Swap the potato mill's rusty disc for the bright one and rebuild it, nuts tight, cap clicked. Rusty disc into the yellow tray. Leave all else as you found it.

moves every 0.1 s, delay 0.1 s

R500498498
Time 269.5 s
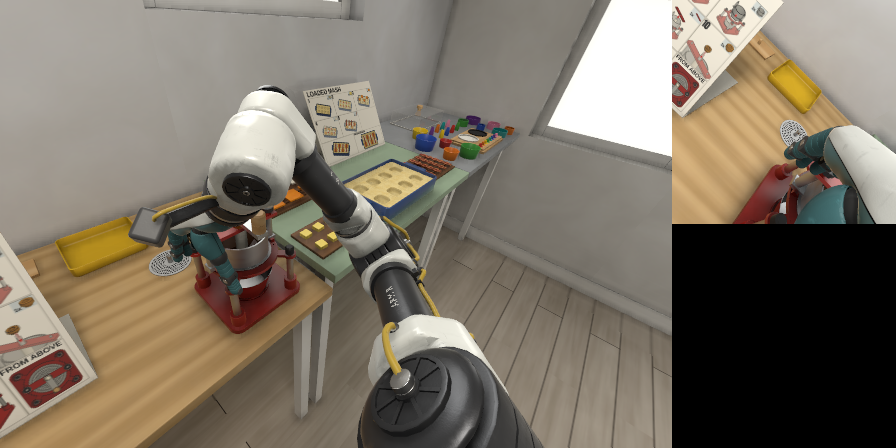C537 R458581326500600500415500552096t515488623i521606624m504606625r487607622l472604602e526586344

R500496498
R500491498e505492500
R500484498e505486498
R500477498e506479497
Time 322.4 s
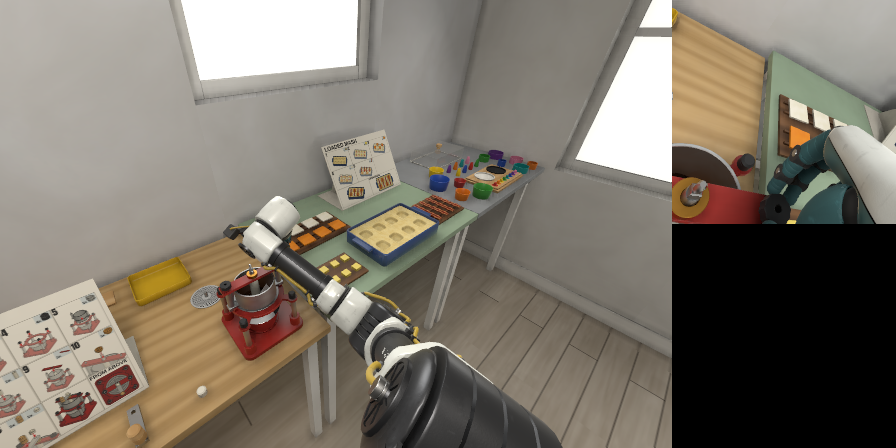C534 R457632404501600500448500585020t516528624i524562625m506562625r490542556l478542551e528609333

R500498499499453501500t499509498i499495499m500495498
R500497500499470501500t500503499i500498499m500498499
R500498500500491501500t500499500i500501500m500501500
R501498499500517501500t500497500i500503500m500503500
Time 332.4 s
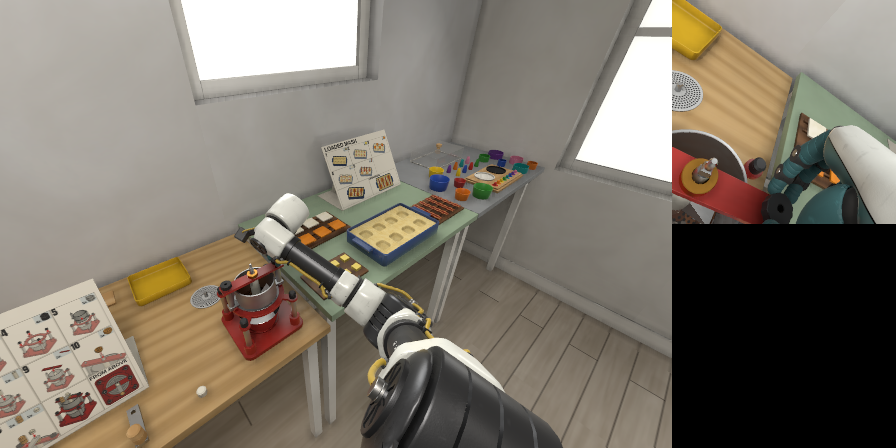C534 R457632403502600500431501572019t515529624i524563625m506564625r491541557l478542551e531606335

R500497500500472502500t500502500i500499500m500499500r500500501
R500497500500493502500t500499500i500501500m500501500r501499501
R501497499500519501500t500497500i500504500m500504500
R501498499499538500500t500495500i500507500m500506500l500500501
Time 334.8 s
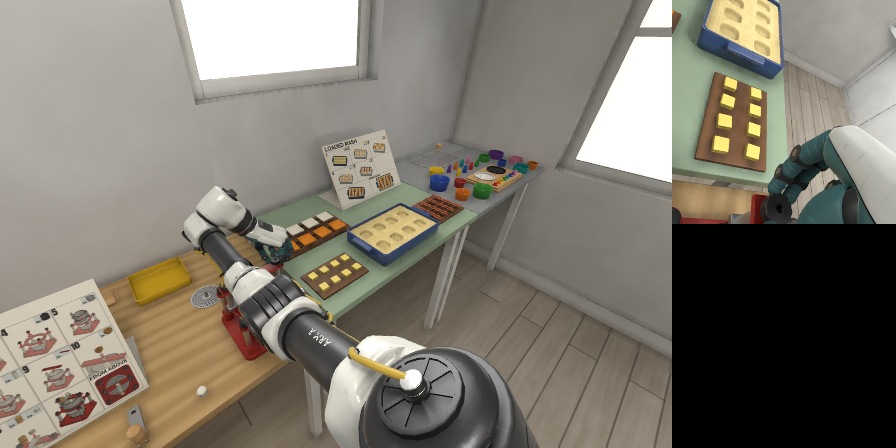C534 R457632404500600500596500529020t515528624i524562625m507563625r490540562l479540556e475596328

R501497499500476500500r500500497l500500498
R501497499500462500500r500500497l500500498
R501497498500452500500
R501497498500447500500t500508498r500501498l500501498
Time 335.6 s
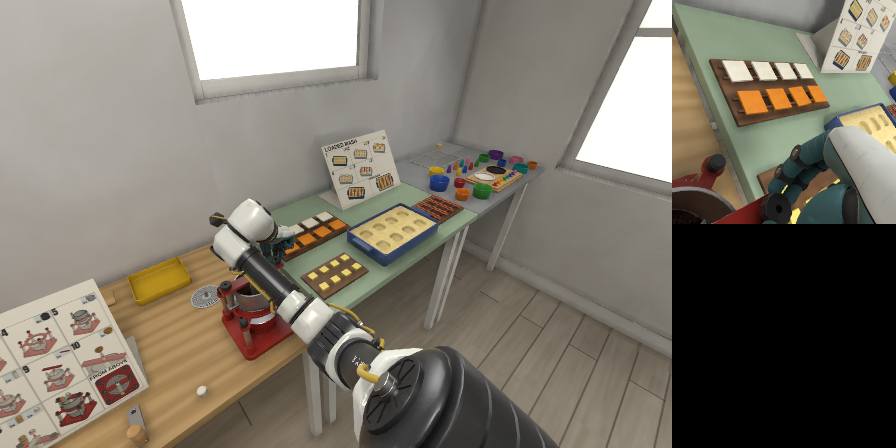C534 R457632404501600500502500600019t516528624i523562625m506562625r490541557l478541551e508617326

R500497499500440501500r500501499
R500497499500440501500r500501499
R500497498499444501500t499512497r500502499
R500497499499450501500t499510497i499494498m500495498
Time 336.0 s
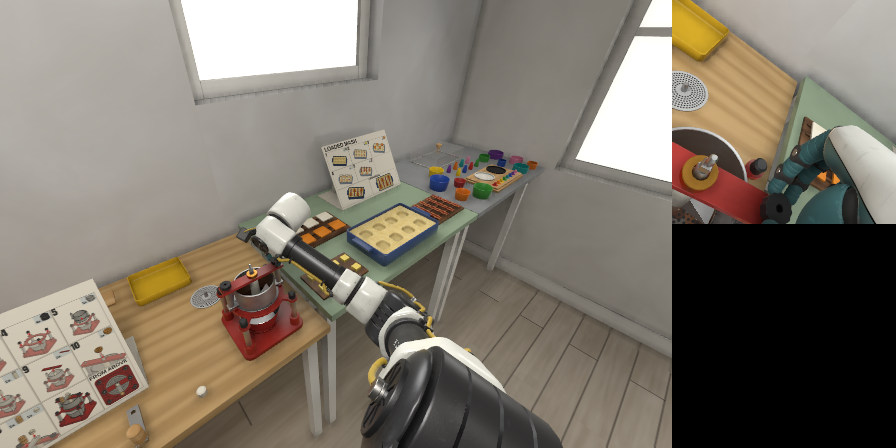C534 R457632403502600500428501570019t516528624i524562625m506563625r490542556l478542551e530607334

R500497499499467502500t500504499i500497499m500498499r500499500
R500497500500486502500t500499500i500501500m500501500
R500497499500512501500t500497500i500503500m500503500
R501498499500533500500t500496500i500505500m500505500
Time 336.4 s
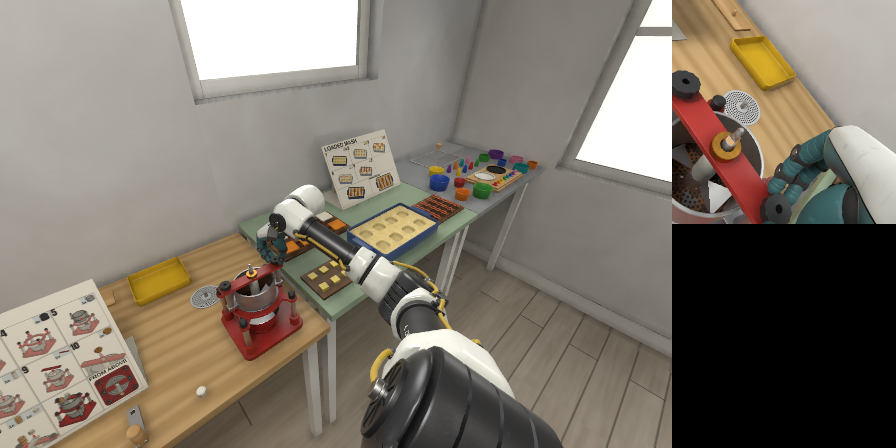C534 R457632403500600500414500551023t516526624i524564625m506564625r490541556l478542551e533602336

R501499499499547500500t500495500i500507500m500506500r500499502l501498502
R500499499500555500500t500498500m500505500r500499506l501498503
R499498500500560500500r500500505l500498506
R499499499500562500500r500500503
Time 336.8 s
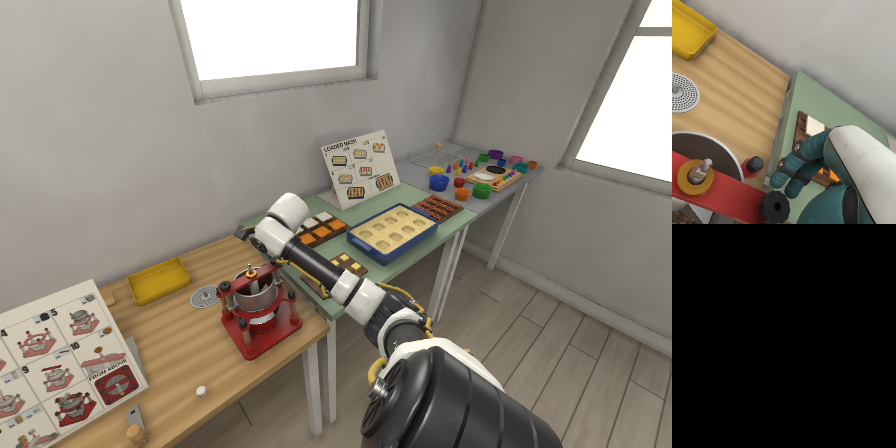C534 R457632404500600500468500595033t516522624i524570625m506570625r490540561l479540555e520614330

R499499499500561499500t499500500r500500502l500499503
R500499498500562499500r500500502l501500502
R500498498500562499500r500500502
R500499498500562499500t500502500i500499500m501498500r500500503l500500502
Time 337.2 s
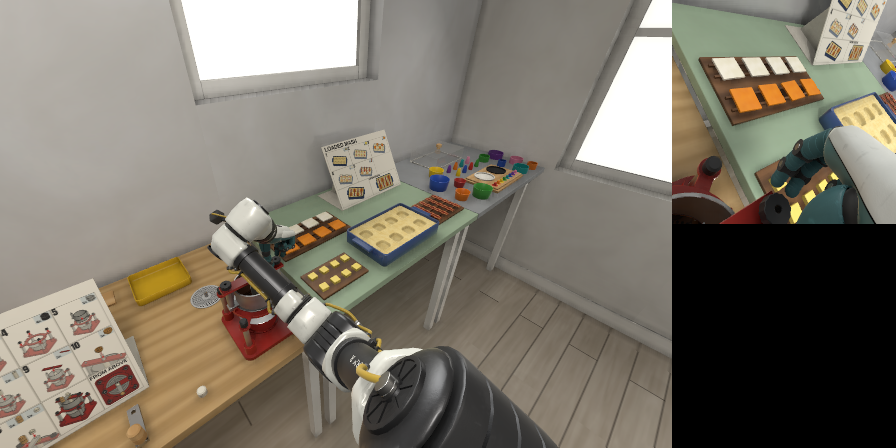C534 R457632404499600500549501587033t515522624i524571625m506571625r490541564l479539558e494614325

R500498498500556498500t500504500i500496500m501495500
R500498498500549498500t500504500l500500501
R501497497500539499500t500504500i500496500m500495500
R501497497500524500500t500503500i500496500m500495500
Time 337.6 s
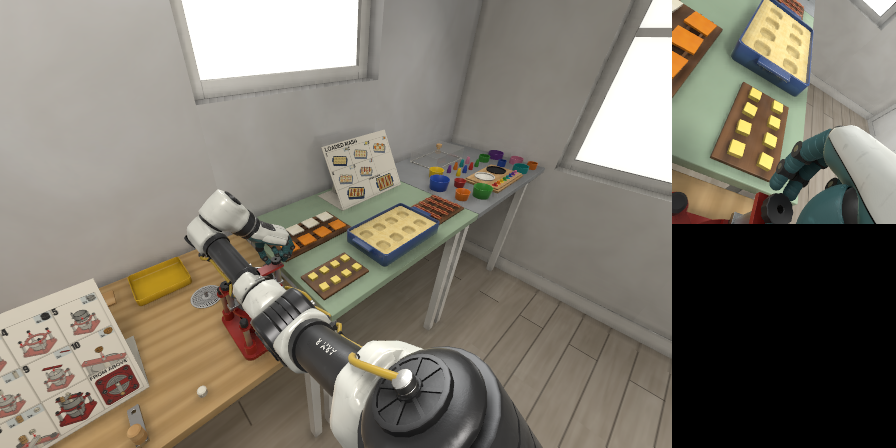C534 R457632404500600500593500537025t515526624i524567625m507566625r490540566l479539560e477599327

Rt500504500i500496500m500495500
R501498498500500500500t500499500i500496500m499500500
R500498498500494500500i500496500
R500498498500480500500t501505499i500499500m500496499
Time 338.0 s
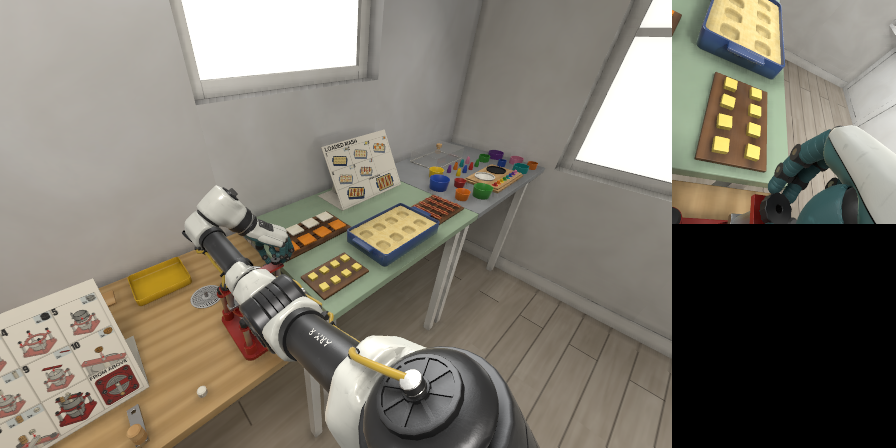C534 R457632404500600500595500532023t515525624i524563626m506565626r490541566l479539560e476597328

R500498498500467500500t501511498i499497499m500494498r500500498l500500498
R501498498500455500500t501510498r500500497l501500497
R501498499500448500500t500509498i499495498m500495498
R501498499500444500500t499509498m500494498r500500497l501501497
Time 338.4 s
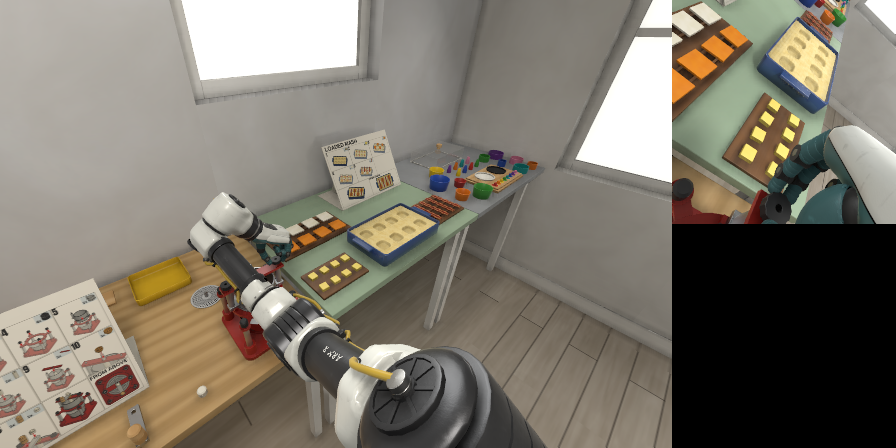C534 R457632404500600500564500577020t516528624i524563625m506563625r490540563l479539557e489611325

R500498499501441500500t499510497r500500497
R500498499501440500500t499512497m500494498l500500498
R500498499500439500500t499514496i499494498r500500497l500500498
R500498499499439500500m500493497l500500498
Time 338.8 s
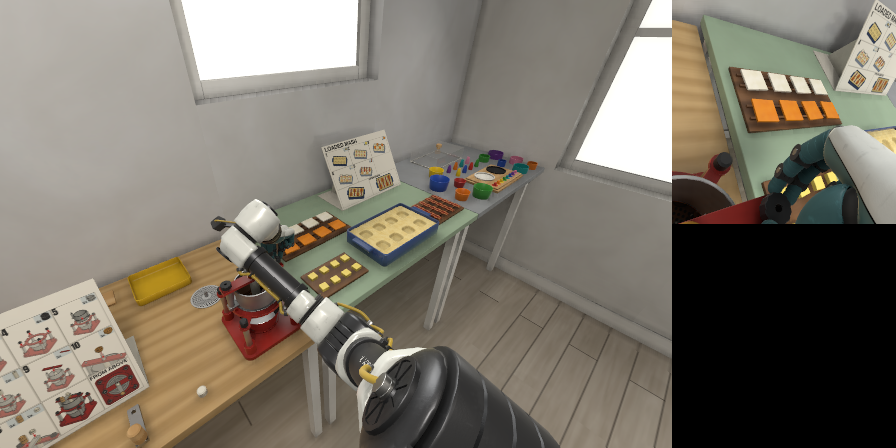C534 R457632404501600500487500599019t516528624i524563625m506562625r490540560l479540554e513616327

R500498498499440501500r500501497l500501498
R500498498499443501500l500501498
R500497498499448501500
R499497499500461502500t499507499i500497500m500496499
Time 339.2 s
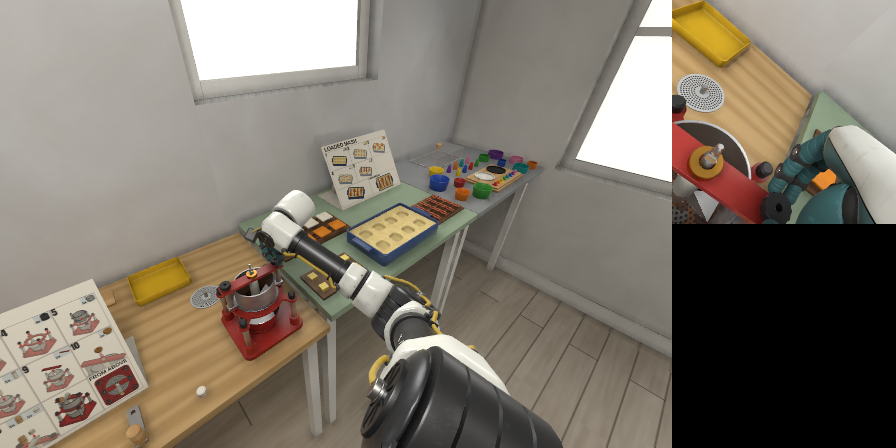C534 R457632403502600500421501561019t516528624i524563625m506563625r490541557l479541552e531605335

R499497500500480502500t501500500i500499500m500499500r500499501l500499501
R500498499499504501500t500498500i500502500m500502500
R501498499499527500500t500496500i500504500m500504500r500500501
R500499499500543500500t500495500i500507500m500508500r500500502l500500502
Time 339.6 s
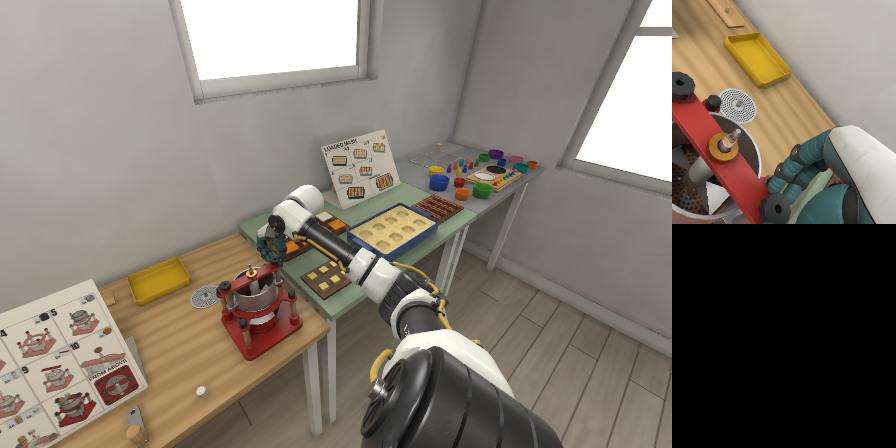C534 R457632403500600500415500553023t516526624i524564625m507564626r491540558l478540553e533602337

R500499499500554500500t500496500m500507499r500499503l501500503
R500498499500559500500t500499500m500504500r499501504l501499503
R500498500500562500500t499500500r499500504l501498503
R499499500501561499500r500501503
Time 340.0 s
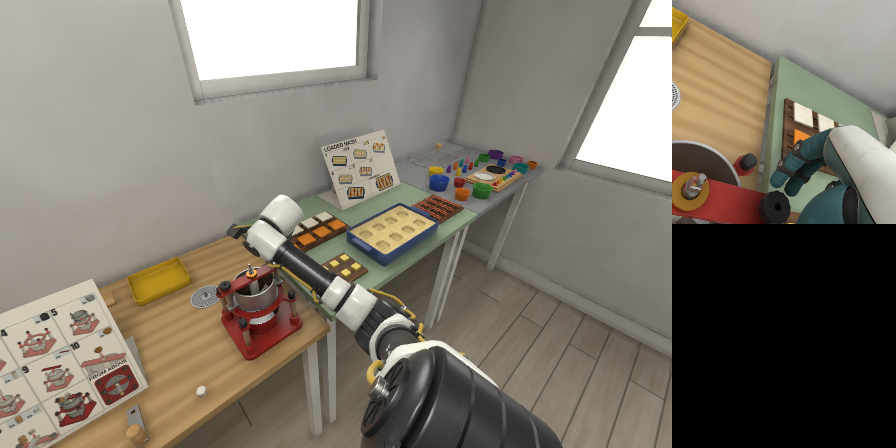C534 R457632404499600499482500598033t516522624i524570625m507572626r490541562l479539556e516615328

R499499499500562499500r500500502l500500502
R500499498500562499500r500500502
R500498498500561499500r500500502
R500498497500557498500t500505500i500495500m500494500l500501501
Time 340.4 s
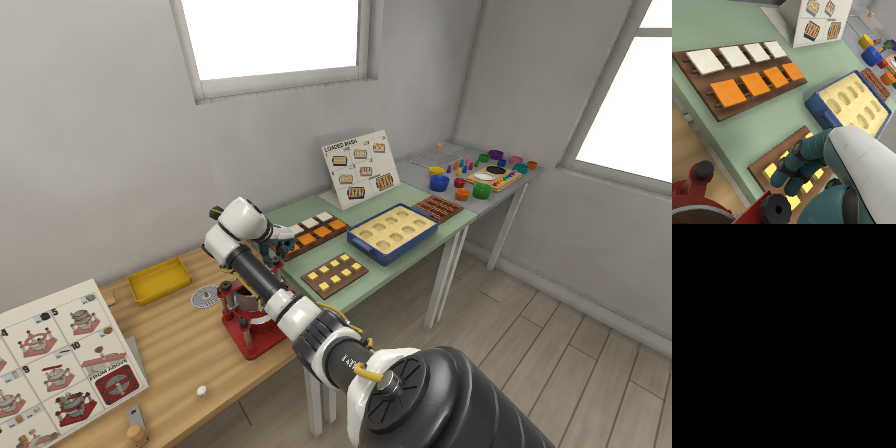C534 R457632404499600500561501579033t515522624i524570625m507571626r490540565l479538558e490612325

R500497497500552499500r500500501
R501497497500544499500t500505500i500495500m500494500
R501497498500528499500t500505500i500495500m500494500
Rt500502500i500495500m500494500
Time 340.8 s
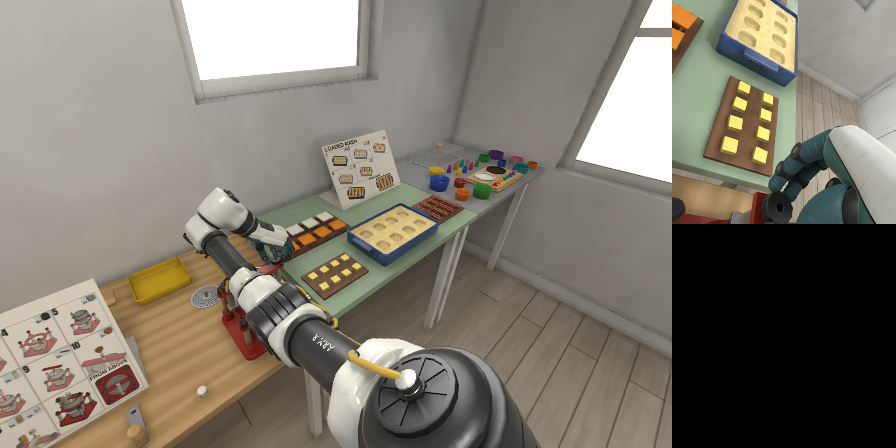C534 R458632404500600500595500531023t514527625i524564625m507565626r490540566l479539559e476597328

R501498498500502500500t501500500i500495500m500499499
Rt501506498i499499499m499496498
Rt502513496i499497498m499494497r500500497l500500498
Rl501500497
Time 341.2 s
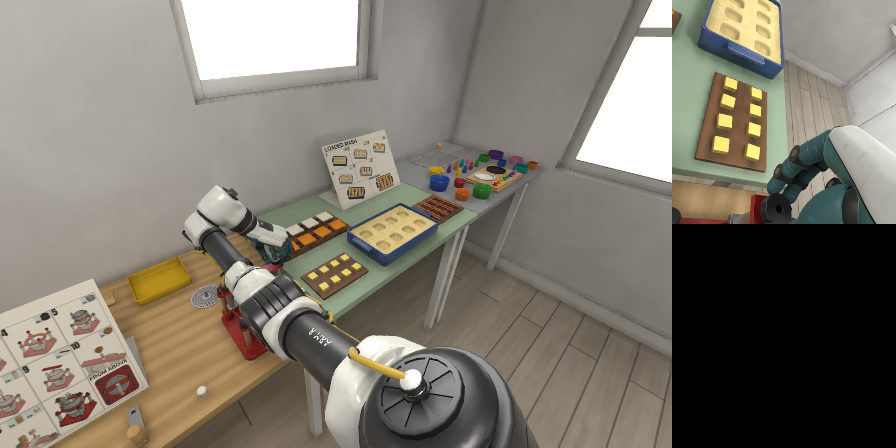C534 R457632404500600500596500529021t515527624i524563625m506564626r490540565l479539559e475596328

Rt501511498i499496499r500500497
R501497498500493500500r500500497l501501498
R501497498500478500500r500500497l501500498
R501498498500464500500r500500497l500500498
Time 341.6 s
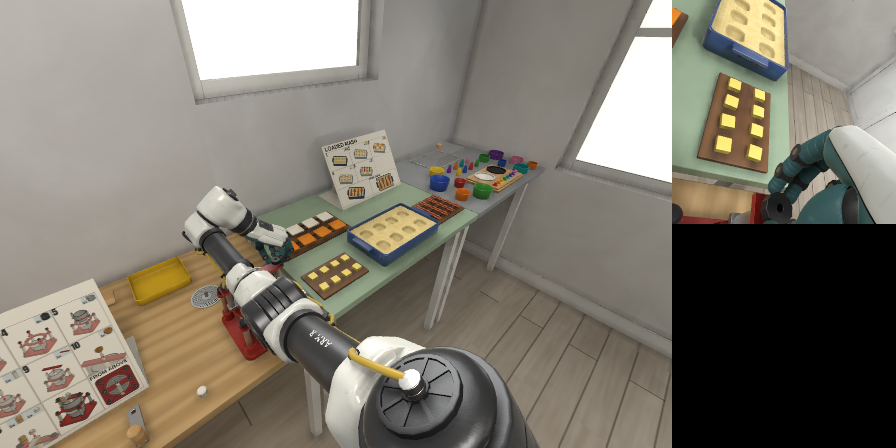C534 R457632404500600500591500541020t515528625i524564625m506564626r490540561l479540555e478600327

R501498499501453500500
R501498499501447500500t499511497i499495499r500501497l500500498
R500498499500443500500t499512497i499494499m500494498l500501498
R500498499500441500500t499514496i499493498r500501498l500501498
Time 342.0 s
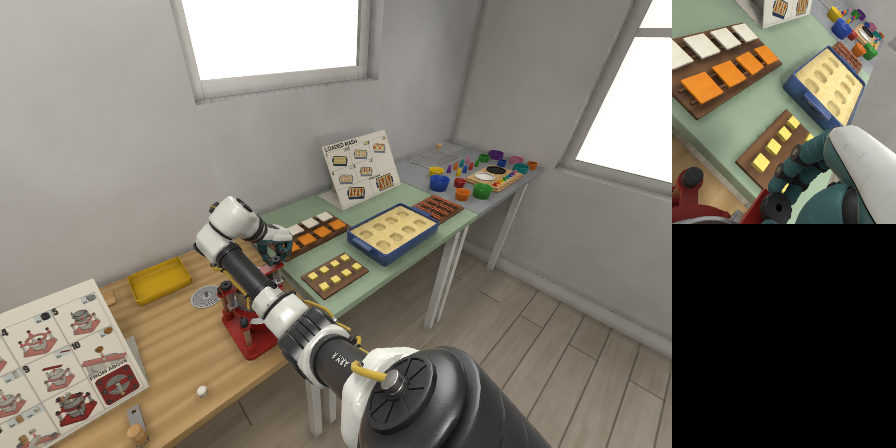C534 R457632404500600500544500590020t516528625i524563626m506563625r490541558l479540553e495615324

R500498499500439500500t499515496r499501498
R500498499500440500500t498515496l500501499
R500498499500440501500m500494497r500501499
R500498498499440501500r500501499l500501499
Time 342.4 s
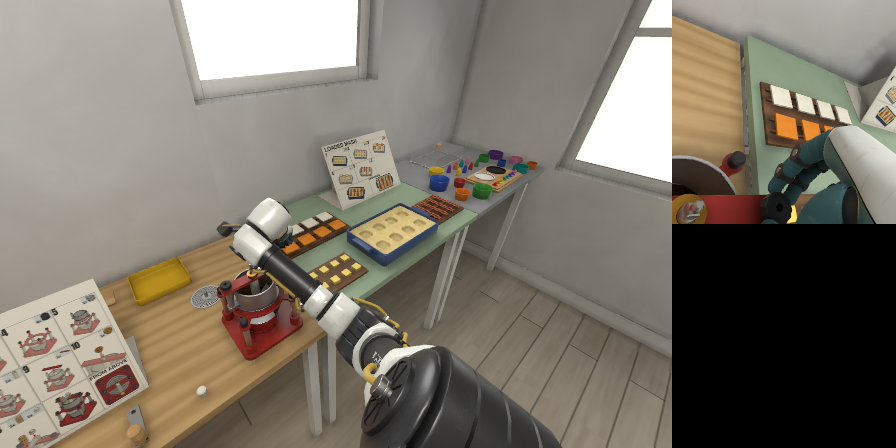C534 R457632404501600501463500593019t515529625i524563625m506563626r490542556l478541551e521614330

R500498498499444501500
R500497499499448501500t499513496i499494498m500494498
R500497500499465501500t500506499i500497499m500497499
Rt500499500i500501500m500499500
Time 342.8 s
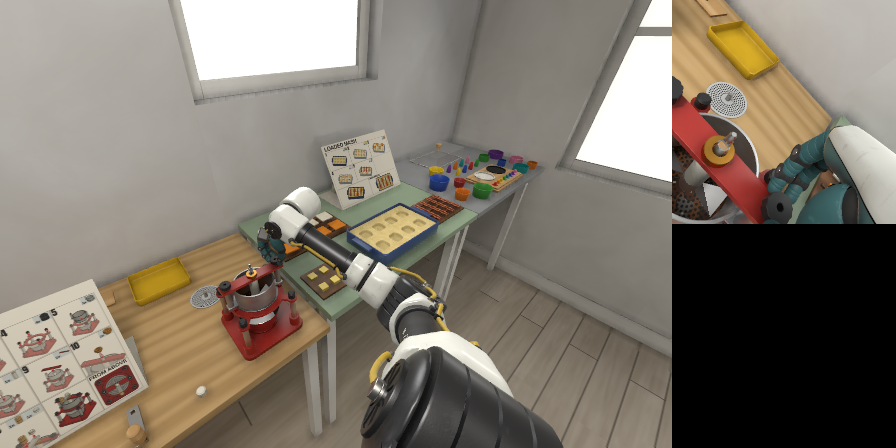C534 R457632403501600500413501549020t515529624i524564625m506564626r490543556l478542551e532602337

R499498499500509501500t500497500i500502500m500502500
R500498499500530501500t500496500i500504500m500505500
R500499499500546501500t500495500i500506500m500508500r500500503l500499503
R500498499500555500500m500505500r500499504
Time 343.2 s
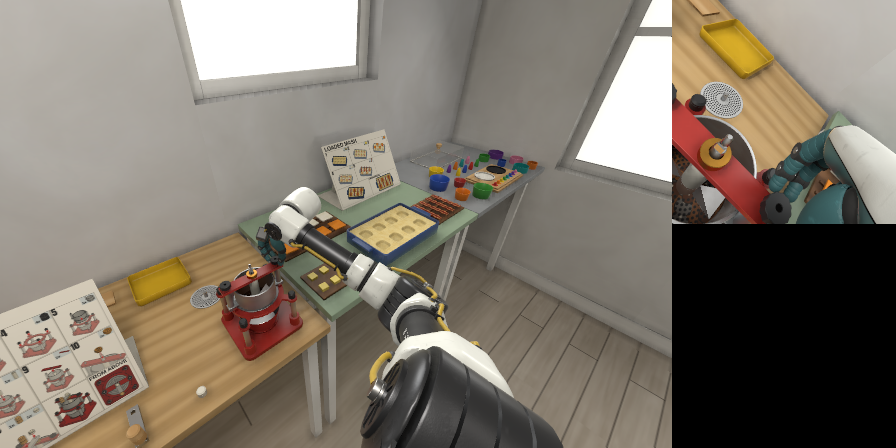C534 R457632404500600500432500574029t515524625i524568625m506569626r490542556l478542551e531607334

R499498499500559500500t500499500r500498507l501498506
R499499499500561500500l500499503
R500500499500561499500r500500504l500500503
R500499499500561499500r500500502l500500502
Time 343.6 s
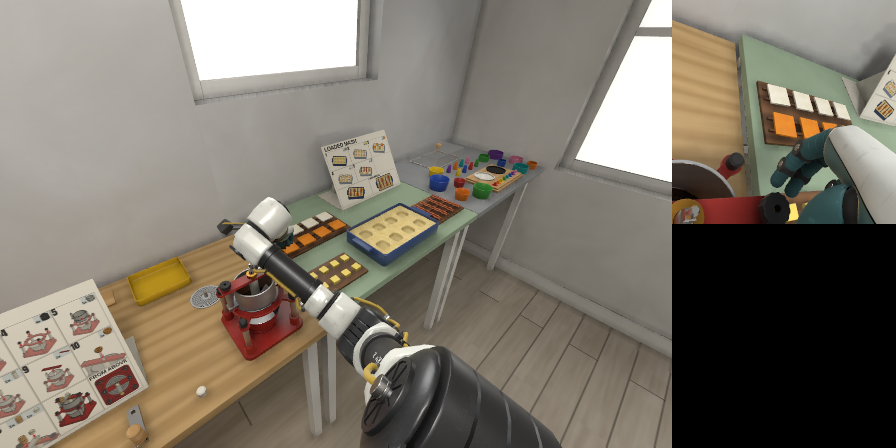C534 R457632404499600500508500600033t515523625i524571625m506571626r490541563l478540556e507617326

R500498498500561499500r500500502
R500498498500561499500t500502500i500499500m501498500r500499502l501499502
R500498497500556499500t500506500i500495500m501494500
R500498497499550499500r500500501
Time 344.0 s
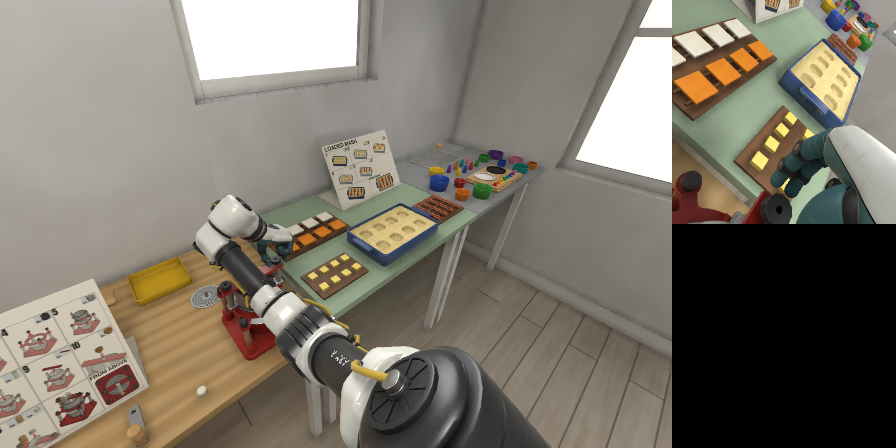C534 R457632404499600500578501563029t515525625i524569625m507568626r490540566l479539559e484608325

R501498497499541499500t500506500i500495500m500494500
R501497498500525499500t500500499i500495500m500494500
Ri500495500m500499499
Ri500494500
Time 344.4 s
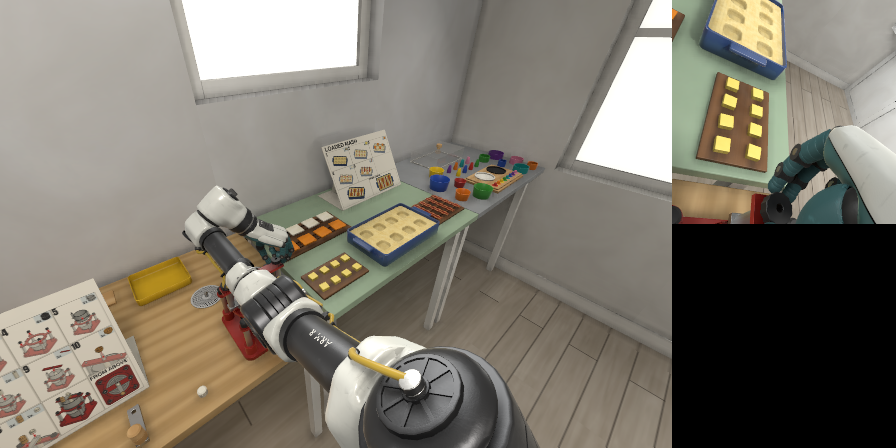C534 R458632404500600500596500529022t514526624i524563626m507564626r490540566l479539559e476596328

R500498498500495500500t501502500i500499500m499497499
R500498498500482500500t501508499i499498499m499494499r500500499
R500498498500468500500t501512498i499496498m499493498r500500497l500500497
R500498498500456500500i499494498m500494498l501500497
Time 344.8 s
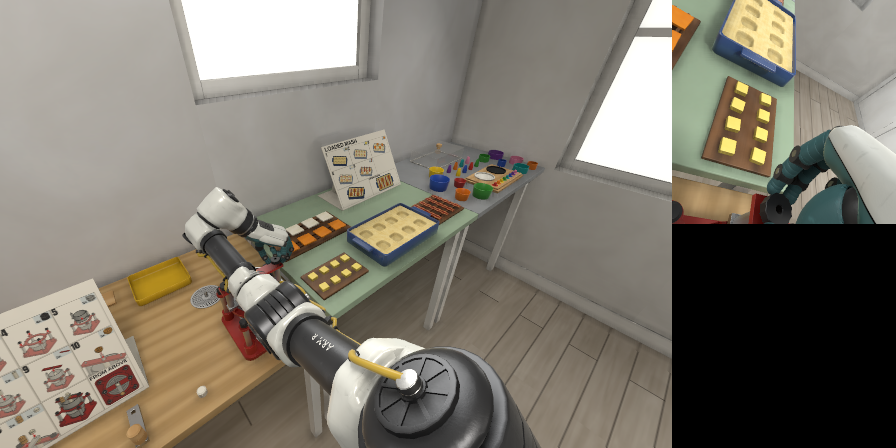C534 R458632404500600500587500549020t516527624i524563626m506563626r490540565l479539559e480603326

R500498499500449500500m500493497r500500497
R500498498500444500500t499511497r500500497l501501498
R501498499500441500500i499494498r500500497l501500498
R501498499500440500500t500513496i499493498m500492497r500500497l500500498
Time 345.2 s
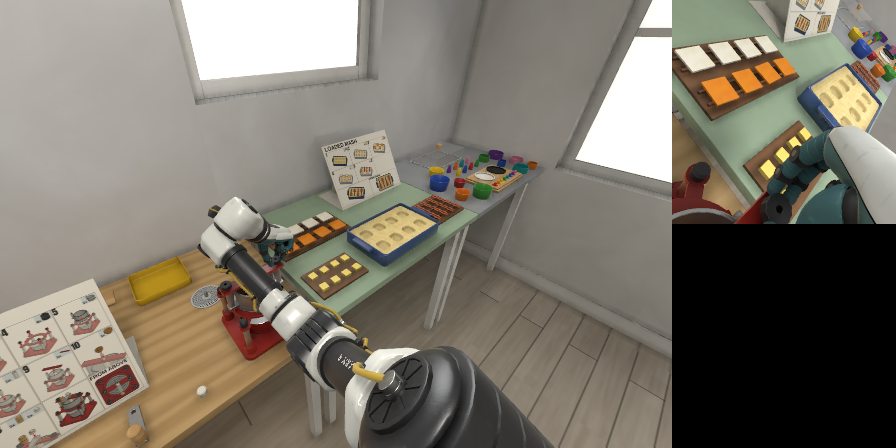C534 R457632404500600500530500595019t514527624i524562625m506563625r490540561l479540555e499616325

R500498499500440500500t501515496r500500497l500500498
R500498498500441501500l500500498
R500498498500439501500r500501497l500501498
R500497498499442501500
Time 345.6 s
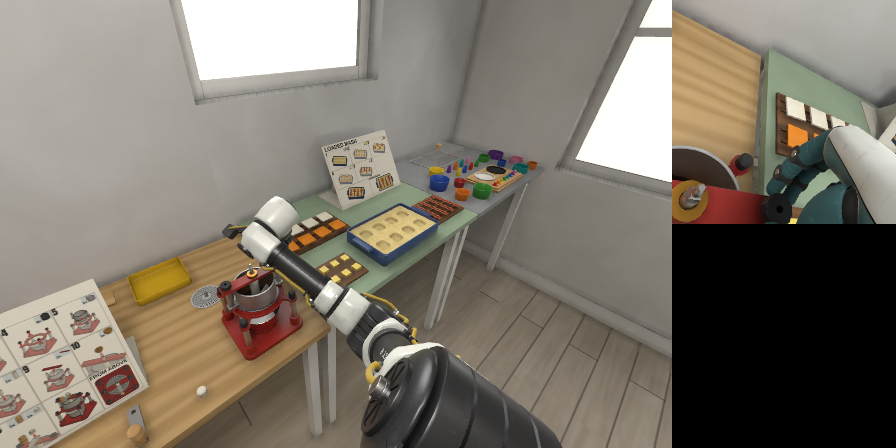C534 R457632404501600501449500586019t514528624i524561625m506562625r490540558l479540553e525611332

R500497499499448501500
R500497499499460501500i498493498m499491497r499501499l500501499
R500497499500478502500
hold
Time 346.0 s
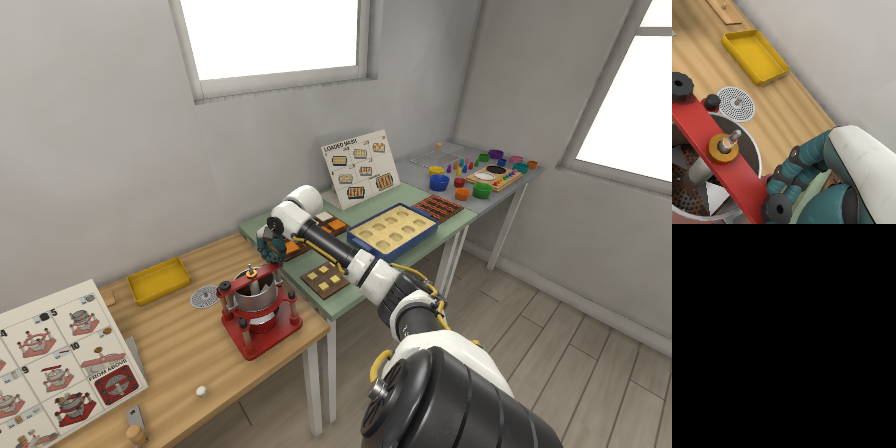C534 R456632403500600501411500546019t514528624i524561625m506562626r490541557l478541551e533602337

Rt502515496r500502499l500501500
hold
hold
hold
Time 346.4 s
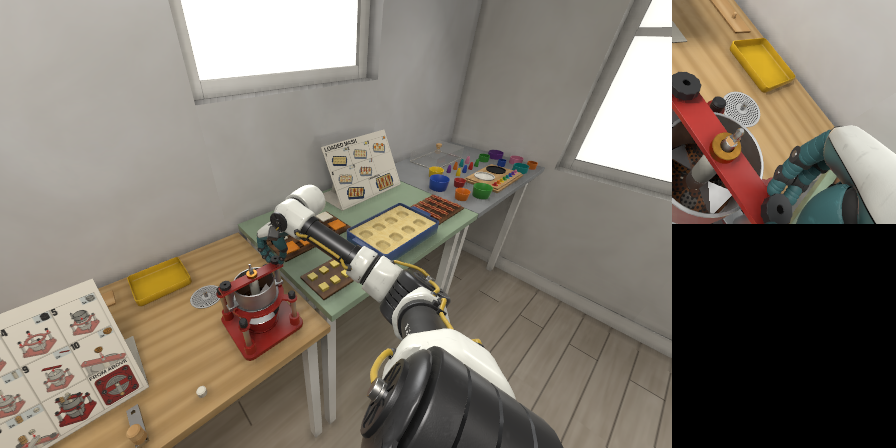C534 R457632403499600500411499546019t514528624i524561625m506562626r490543556l478542551e533601337

R500499500
R500499500500500499500
hold
hold
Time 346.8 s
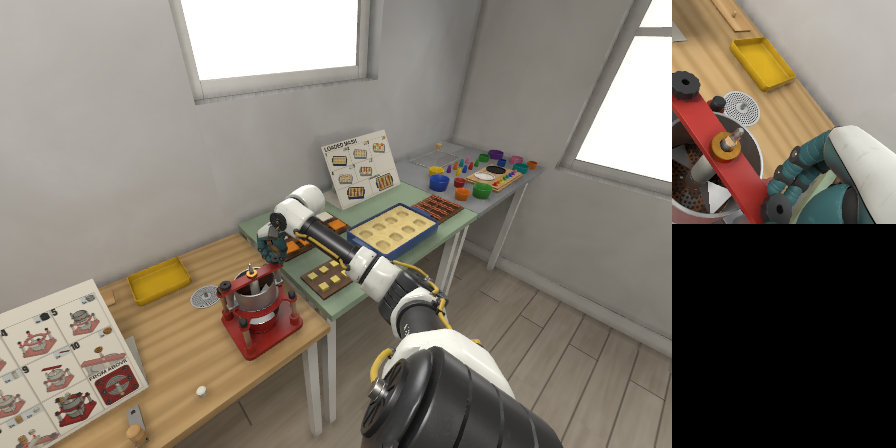C534 R457632404500600500411500546019t514528624i524561625m506562626r490543556l478542551e532602337

hold
R500497499
R500495499
R500494499
R500493499
